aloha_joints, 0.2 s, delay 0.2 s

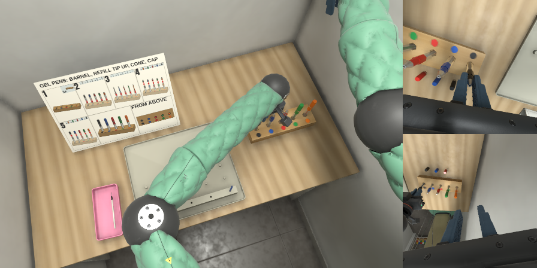R joints 108 -13 115 46 51 101 -46, 993 -384 413, -30 -8 -95, 28 -96 0, 30. L joints 88 10 -101 76 90 -78 -114, 854 -136 121, 0 0 -100, 0 100 0, 11. Torso joints 716. Base. Camera 534 220 1068, 34 -14 -93, -38 -92 0
[1.535, 0.168, -1.762, 1.321, 1.574, -1.369, -1.982, 0.10, 1.892, -0.221, 2.003, 0.794, 0.885, 1.761, -0.800, 0.27, 0.716, 0.000, 0.000, 0.000]

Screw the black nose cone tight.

[1.528, 0.167, -1.759, 1.319, 1.566, -1.371, -2.685, 0.08, 1.890, -0.222, 2.004, 0.797, 0.886, 1.758, -0.801, 0.27, 0.719, 0.000, 0.000, 0.000]
